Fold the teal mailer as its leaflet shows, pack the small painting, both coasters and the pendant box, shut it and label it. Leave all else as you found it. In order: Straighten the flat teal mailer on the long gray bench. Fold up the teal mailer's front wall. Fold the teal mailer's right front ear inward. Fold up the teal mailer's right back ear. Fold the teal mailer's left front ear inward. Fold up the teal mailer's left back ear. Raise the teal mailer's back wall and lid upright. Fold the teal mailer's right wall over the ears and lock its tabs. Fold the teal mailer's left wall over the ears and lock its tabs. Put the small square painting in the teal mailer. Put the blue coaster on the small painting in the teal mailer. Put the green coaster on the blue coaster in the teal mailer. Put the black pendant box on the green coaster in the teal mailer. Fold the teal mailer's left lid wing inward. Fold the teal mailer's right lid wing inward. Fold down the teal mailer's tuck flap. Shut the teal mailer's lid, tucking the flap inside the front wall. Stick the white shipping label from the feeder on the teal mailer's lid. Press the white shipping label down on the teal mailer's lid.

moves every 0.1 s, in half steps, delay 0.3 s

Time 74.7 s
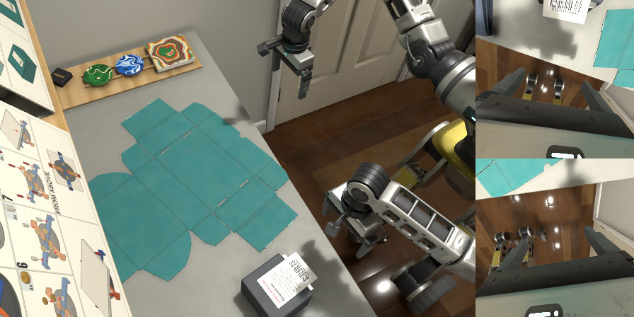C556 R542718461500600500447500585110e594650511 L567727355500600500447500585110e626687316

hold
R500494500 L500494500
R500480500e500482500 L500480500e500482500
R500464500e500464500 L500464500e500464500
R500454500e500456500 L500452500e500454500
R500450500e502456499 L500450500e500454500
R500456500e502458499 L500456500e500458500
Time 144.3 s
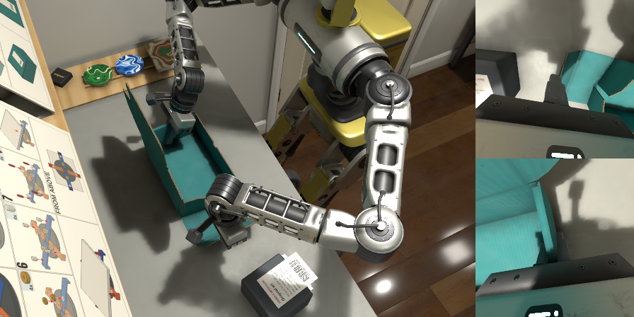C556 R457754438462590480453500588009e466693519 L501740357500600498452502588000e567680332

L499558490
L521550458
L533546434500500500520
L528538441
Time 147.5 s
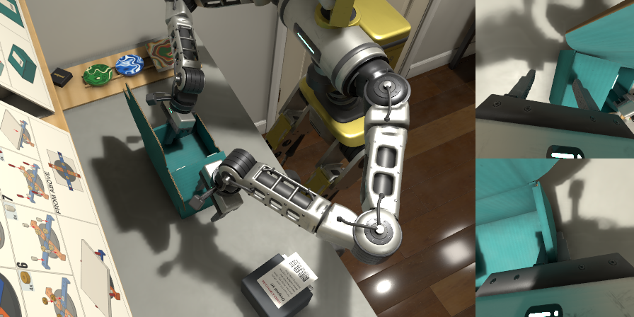C556 R457754438462591480453500588009e466693519 L489735378464592514455470584073e570684332

L480522528472498492500
L488538513467498486500
L494546502470500484497
L497534500481500487500
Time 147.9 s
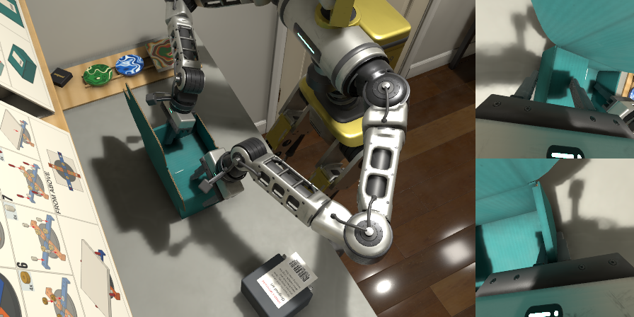C556 R457754438462591480453500588009e466693519 L484736387448585506455467583062e565688334

hold
L497506497
hold
hold
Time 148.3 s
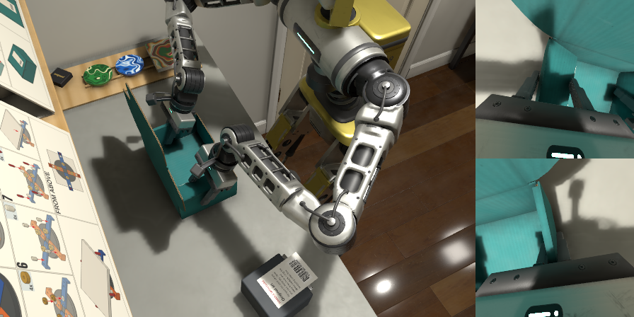C556 R457754438462591480453500588009e466693519 L483743390456589488453489587059e552691340

hold
L502514485489500494500
L509522474481500490460
L507522478486500491460
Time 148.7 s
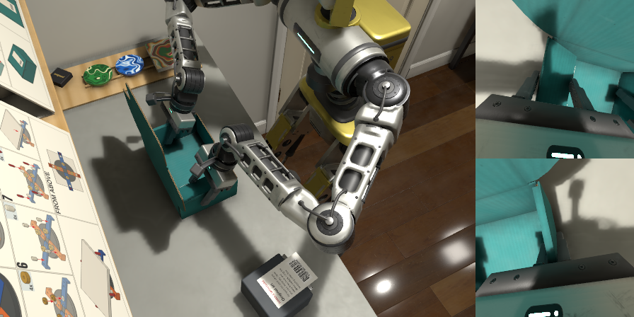C556 R457754438462591480453500588009e466693519 L483744389457589487453489587059e552691340

L507526478493498492460
L502520487497500497479
L499522490e502500499
L499522493
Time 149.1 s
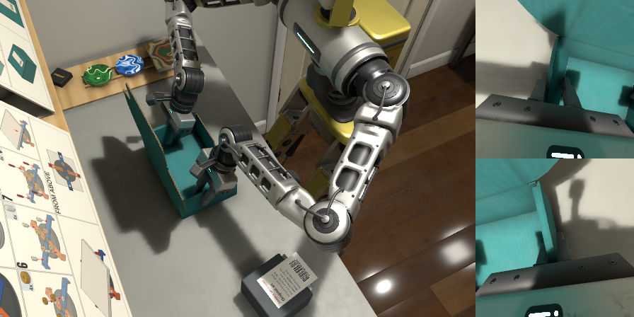C556 R457754438463591480453500588009e466693519 L485747386461590480453499588026e550691341

L496522498
L494530500
L496540501
L496546501502500499495
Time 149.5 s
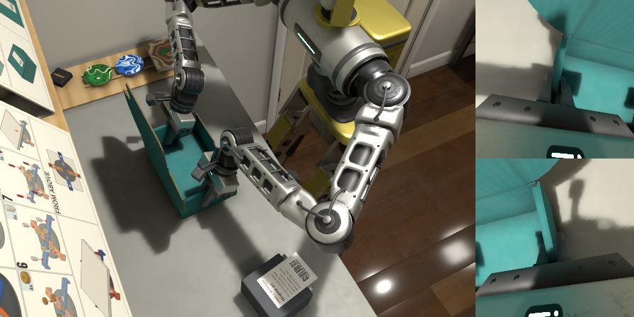C556 R457754438463591480453500588009e466693519 L485748385461589479453500588012e551691341

L497546503
L495546504
L495550504
L495548504503502497500
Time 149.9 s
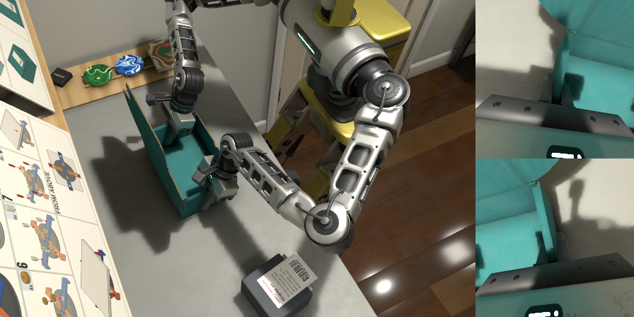C556 R457754438463591480453500588009e466693519 L485752384460589477452501588010e551693341

hold
hold
hold
R497518497497500503531 L494520502501502502531
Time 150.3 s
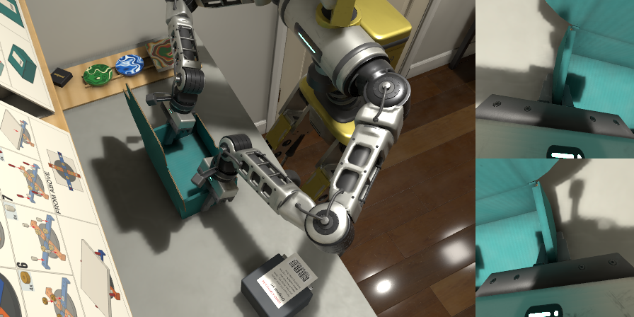C556 R457754438463591480453500588009e466693519 L485754385462590478452501588010e551694341

R497500497 L496502501
R497488497 L494490500
R497478497 L496478498e499482496
R497462497 L497464500
R499450498 L498450501
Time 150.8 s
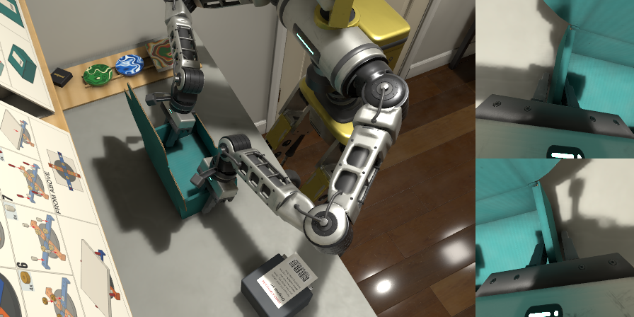C556 R457754438463591480452500588040e466693519 L486754385463591480453501588038e551694341

R504434502 L503432503
R508422506500504500500e491460502 L508420506500502500500
R509430513499514496500 L509426516499512498500
R507446520498526491500 L508440527498528494500
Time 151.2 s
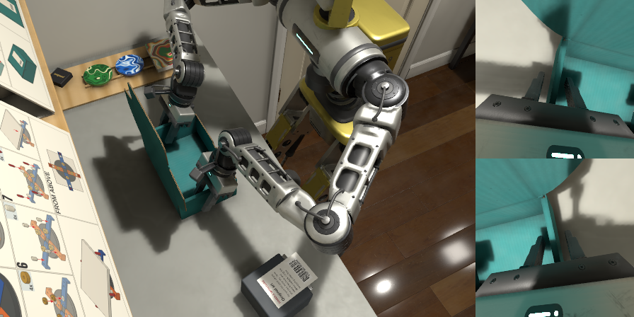C556 R457746437462590479453500588040e465690520 L485746385462590479453500588041e551690340

R507458529495548486500 L503452543496548490500
R507464536494566478480 L498460555497566487480
R506468540493572477500 L494466561495574486500e474472512
R503470543493574477500 L493470562495576486500e471470512
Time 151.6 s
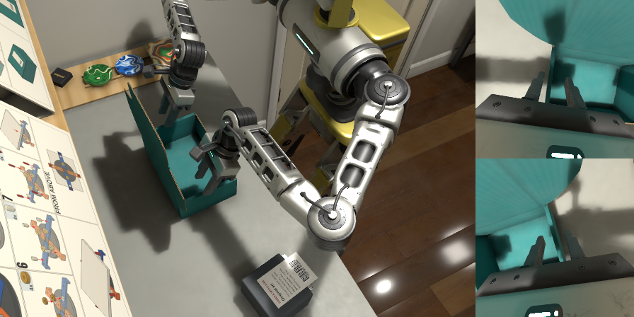C556 R459731440462591482462503593040e464683521 L487730388461590483462502593041e550682339

R503470546495576476500e502486517 L491474563497576487500
R505472546495574476500e504480523 L493474562495576486500
R504470544493574477500e507470529 L493472562495576486500
R504474544493574477500e509476535 L494476563495576486500
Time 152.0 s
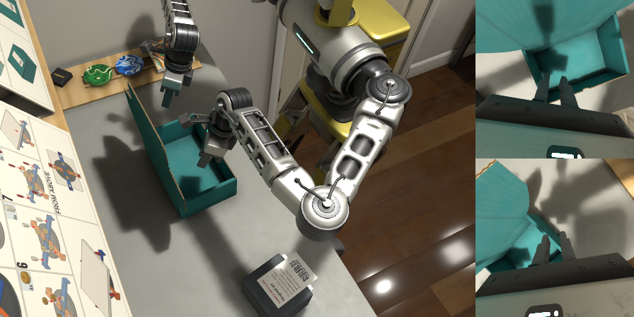C556 R460723449472596495515510598020e464682522 L486721401466594500515506599021e544676341

R506472543493574477500e512484535 L494474561495576486500
R504474539494570478500 L496474556497570487500
R503484524497544487500 L498484534499544493500
L499496511
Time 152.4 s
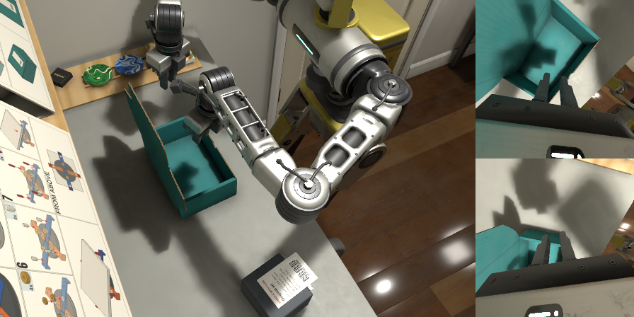C556 R461716459489599501567506574020e466676529 L484716415481597512567504574021e535671349

L500502500500502500500
hold
hold
hold
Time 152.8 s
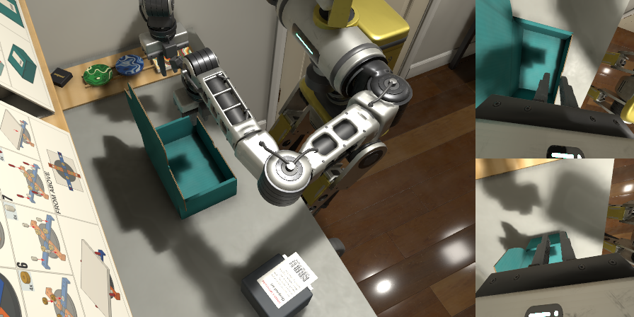C556 R462712464500600500588500547020e468675534 L484712423492598516588500547021e528669355

R500500500 L502500499
R501500502 L504498499
hold
hold
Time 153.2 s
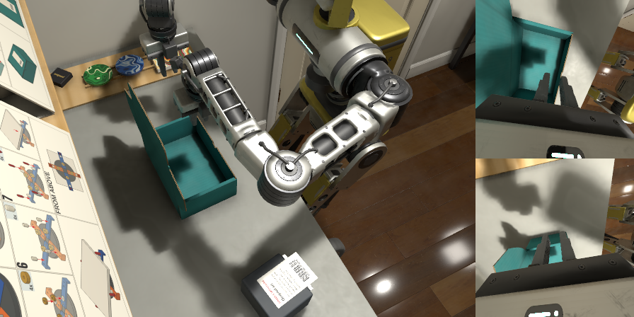C556 R462712464500600500588500547020e467675534 L484712423492598516588500547021e528670355

hold
B500500497
B500500488
B500500474
R500500503 L498502501 B500500459
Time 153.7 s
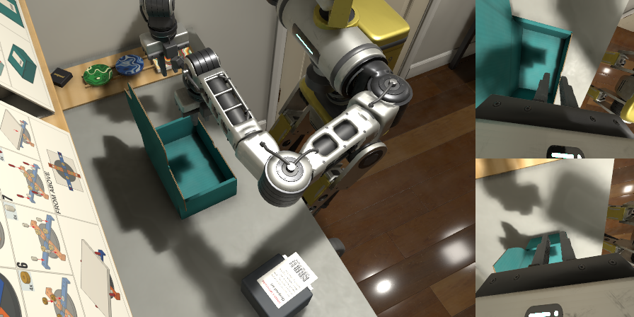C556 R462712464500600500588500548020e468675534 L484712423492598516588500547021e528669355

B500500447
L500500503 B500500438
B500500432
B500500429
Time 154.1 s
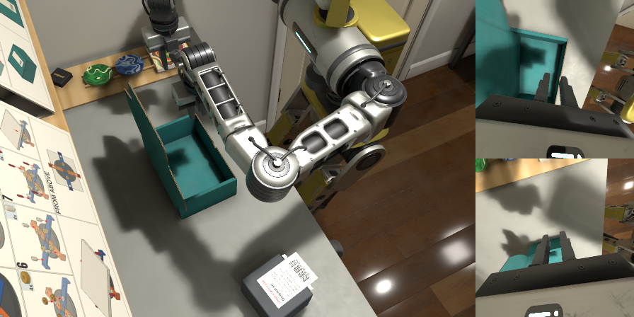C556 R463712472500600500591500541020e473675541 L482712429493598516591500541021e521670358

R501500502 B500500429
B500500431
B500500437
B500500446
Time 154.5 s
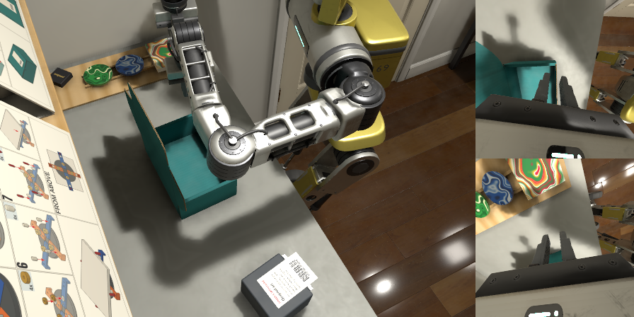C556 R467712494500600500598500522020e492675560 L477712448497598517598500521021e501669371

B500500458
R499500498 B500500471
B500500485
R497500497 L500500497
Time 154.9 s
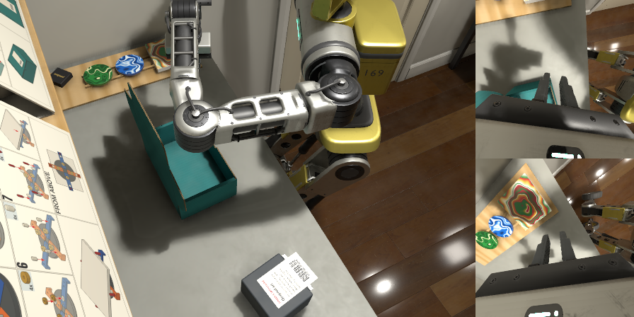C556 R476712514500600500600500502020e513675573 L477712467500598517600500502021e485669386

hold
hold
hold
R495502504500498500500 L497502505500498500500
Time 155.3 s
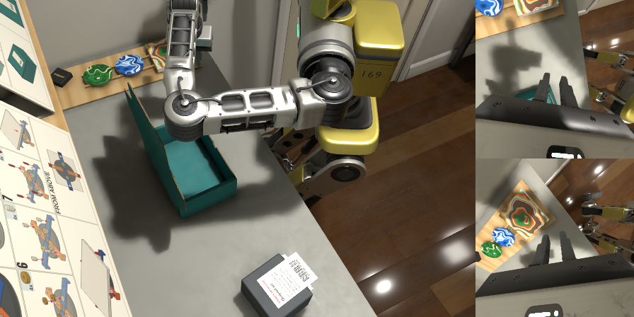C556 R479712519500600500600500497020e519675576 L478712472501598517600500496021e481669391

R467506523500490500500 L485506534500490500500
R436512545500480500500 L471512565500480500500
R424518556500474500500 L466520580500474500500
R424524556500474500500 L466526577500474500500
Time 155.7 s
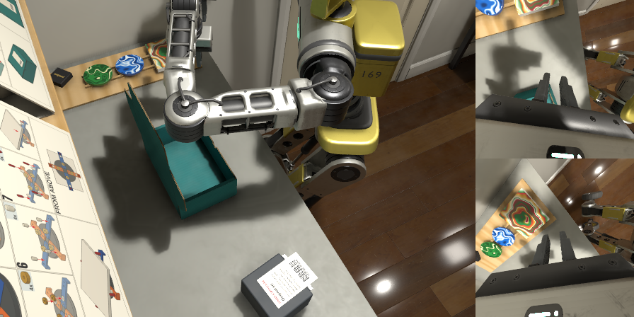C556 R479712519500600500600500497020e519675576 L477712472501598518600500497021e481670391

R428534552500474500500 L470536572500474500500
R431546549500474500500 L470548566501474502500
R437560544501474502500 L472560559501474502500
R445570537500476503500 L475568551500474500500
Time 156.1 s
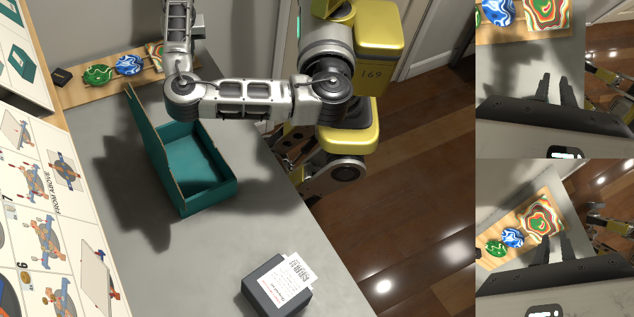C556 R464716530500600500599500514020e518677575 L471716487498599517599500514021e480671407

R449574536498476501500 L478572548500474500500e513526555
R454572535500476500500e483514480 L481568543501476502500
R472546519501484502500e488508486 L488542526501486502500
hold
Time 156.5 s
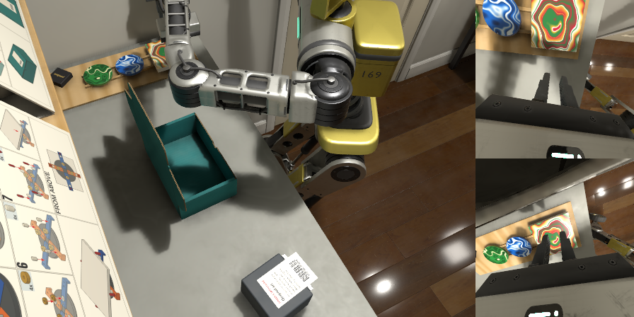C556 R450728540500600500594500533020e514681572 L465728500495599516594499533021e482676421

R495510510 L497504503
hold
hold
hold
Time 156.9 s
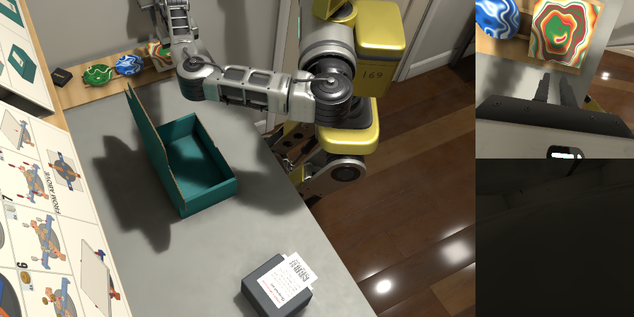C556 R444737543498600502590501544020e512683569 L462737506493598516590500543021e484680428

L497502503
L497502505
L497502505
hold
hold
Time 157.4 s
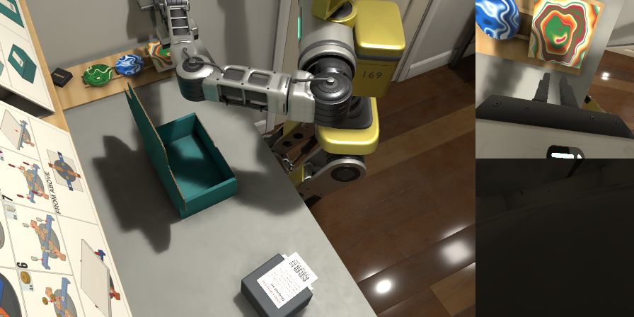C556 R444737543498600502590501543020e512683569 L462737506492598516590500543021e484680428

hold
R495530512492500494540 L494524502500500500540
R493554517492502494540 L490546504500500500540
R496568517491502492540 L490558506499502498535
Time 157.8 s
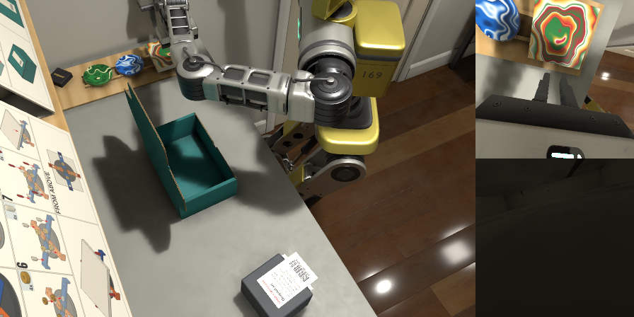C556 R444737543498600502590501543020e512683569 L462737506492598516590500543021e484680428

R499572517489502491513 L492556507
R502564517 L495546507
R503550516 L495534507
R506534510 L495520512
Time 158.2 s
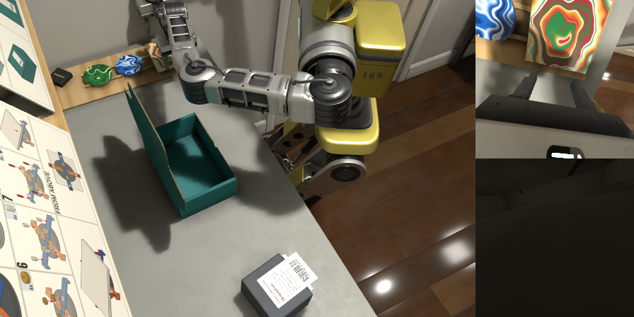C556 R443745543498600501590501543066e511686568 L461746507493598516590500543066e485684430

R510522502 L490506516
R509512495 L492500518
R508504491 L493500514
R508502491 L495496515
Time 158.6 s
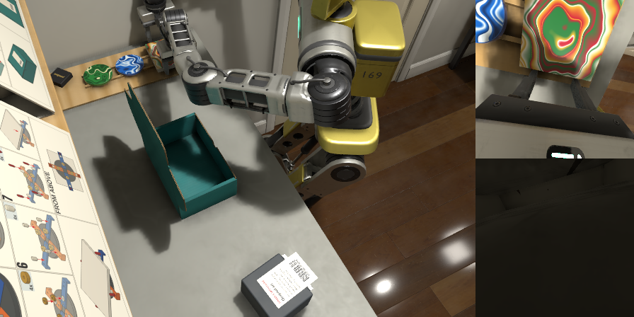C556 R444752543499600501590500543066e511689566 L460752508493599516591500542066e487688432

R508498491 L496490514
R508484491 L498476515
R507464486 L498460513
R506434476 L500436503
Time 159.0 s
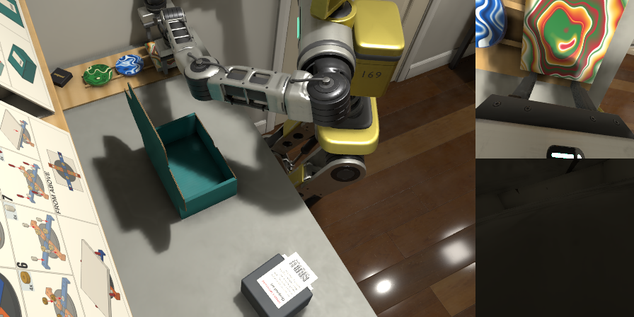C556 R444753543500600501590499543066e511690567 L459753509494599513590500543066e488688435

R509416458e493466504 L501420486505500503500
R516432427e488472495 L507430454e471462430
R521452402 L515448429505498503500e471474406
R523464390495498497500 L517462416e477482398
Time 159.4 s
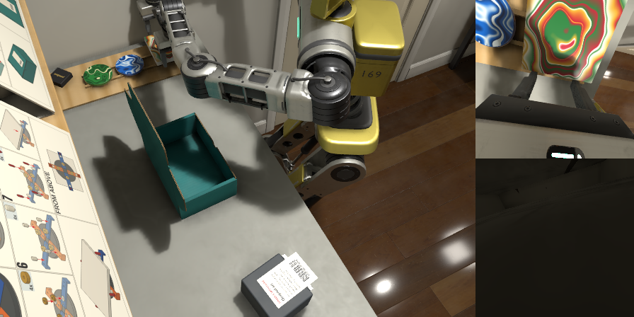C556 R445743542501600500591499542066e512687568 L460743508494599513591500542066e486684434

R523468387 L516466415e486482398
R526472387495496497500 L517468413506498500500
R526470387 L517468413
R526470387 L517468413504498502500
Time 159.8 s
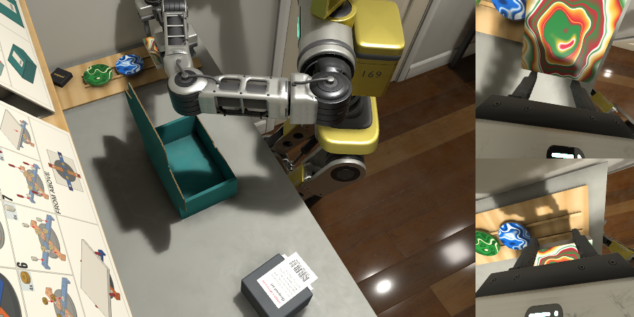C556 R448733524501600500590499543066e508683565 L463733491493599514590501543066e481678415

R526472387 L517472413
R528476386494498500500e466490442 L517476413504498502500
R526480384494496500500 L518480410
R526486384 L518484410504498502500
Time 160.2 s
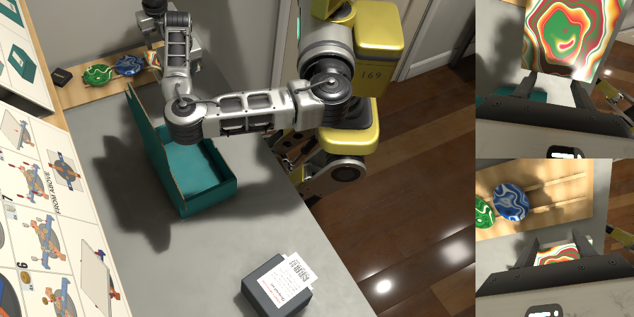C556 R452727503502600500590499544066e501682557 L468727470493599514590500544066e481675394

R528492386 L518490410504498502500
R529494384495498497500 L516492409504498502500e554492410
R529494384 L516494409
R529496384e483492417 L516494409504498502500
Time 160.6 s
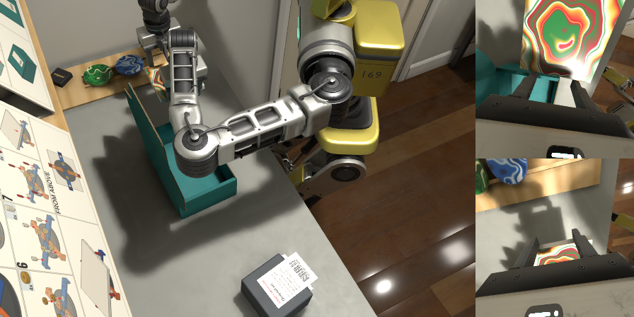C556 R456724482501600500589499545066e495680544 L472723449493599514589500545066e487674373

R529496384494496500500 L516496409
R529496384 L516496409503498503500
R529496384 L518496410503498503500
R529494384495498497500 L518496410
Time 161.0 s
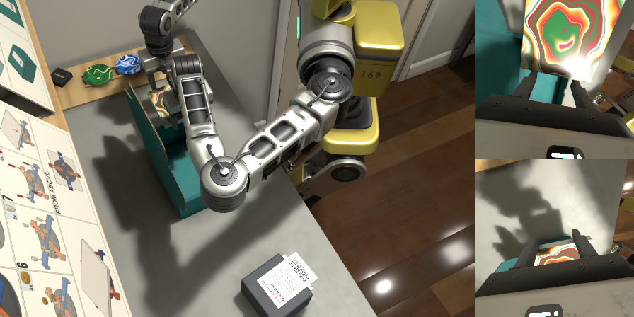C556 R460724460501600500589499546066e490680527 L477722427493599514589499546066e501673354

R527494391 L517496416505498503500
R524496426 L509496450
hold
hold
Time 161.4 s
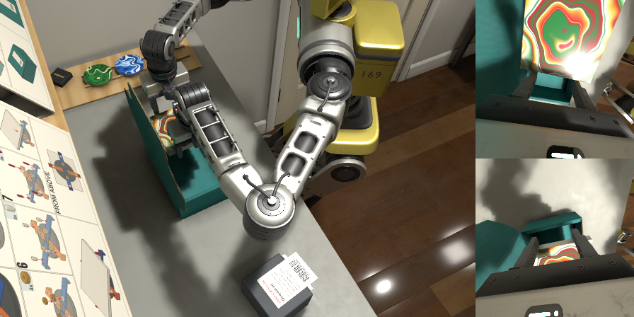C556 R464723438502600500588498547066e490678507 L481722406493599513588500547066e521672339

hold
hold
R508526485 L494528508
R505556485 L492556509
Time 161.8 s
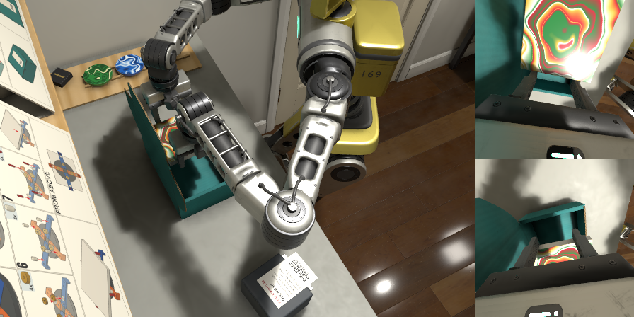C556 R465723434502600500588499547066e491678500 L482722401493599514588500547066e529672335

R507568483 L494568508
R508568485e506530498 L494568508
R511568485494498500500 L495568510503498503500
R509568486 L495568510
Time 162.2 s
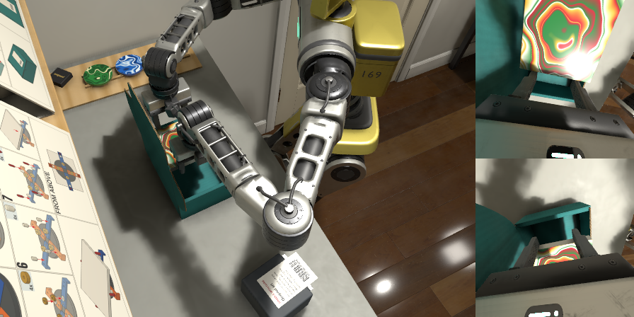C556 R464731433502600500588499547066e491681500 L482730401493599514588500547066e529673335

R509568486 L495568510
R511564485 L495564510
R511548485 L495548510
R511530485 L495530510
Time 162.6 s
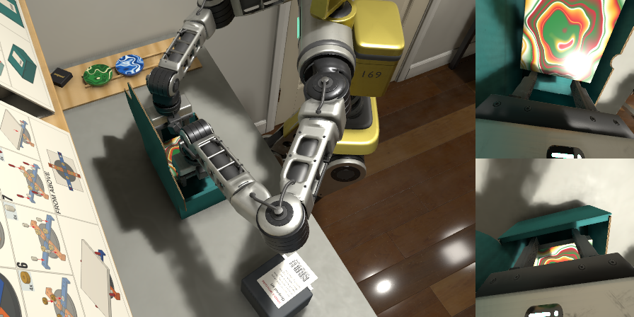C556 R464746433501600499588499548066e493688500 L482746401493599513588500548066e528677336

R511514485 L495514510
R511504488 L497504508
R508502493 L498500504
R504502499 L503498497
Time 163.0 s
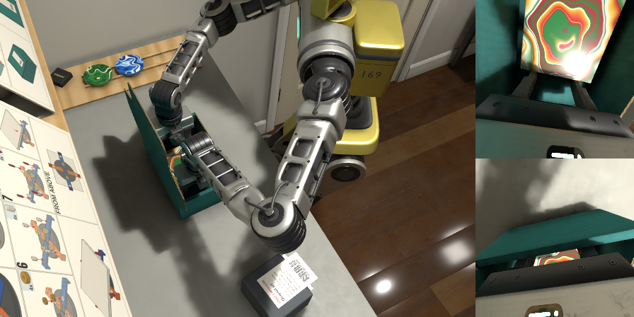C556 R464756433501600499588499548066e494694498 L482755401493599513588500548066e526680337

R501502504497500497500 L505498493
R495496510 L506494489
R495474510 L505470490
R497442505e488468513 L503446495
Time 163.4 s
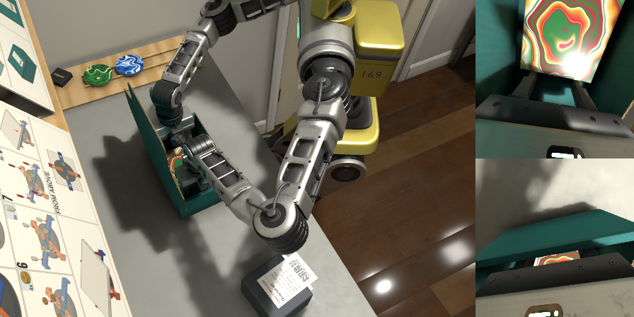C556 R464756433501600498588500548066e494694499 L482755400492599514588500548066e527680337

R501408504e484452512 L502434499
R504390510500496500500e485446519 L502434499
R516402542500474500500 L503434500
R527426577500450500500 L508436503499500498500
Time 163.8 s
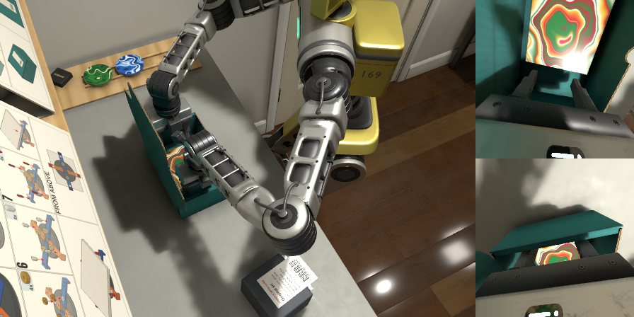C556 R463747435502600498588500548066e493691501 L483747399492599515588500548066e531678335

R534452603502434499500 L521442509492500494500
R535470605502432499500 L533450514484500490500
R524486567500456497500 L545460519481500490500e460488511
R508498525500484497500e503496524 L548470519481500490500
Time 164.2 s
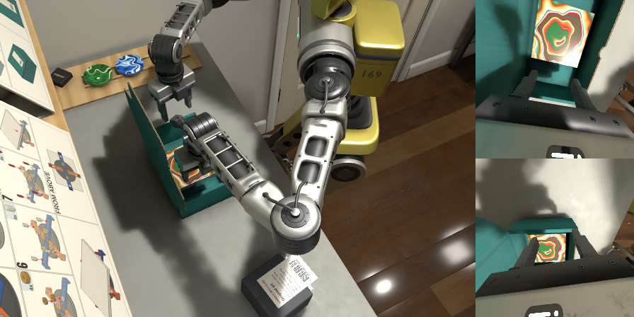C556 R468728447502600498573500568066e490682513 L484733399492599514588500548066e533674334

L530484511488500492500
R500502500
hold
L500500500
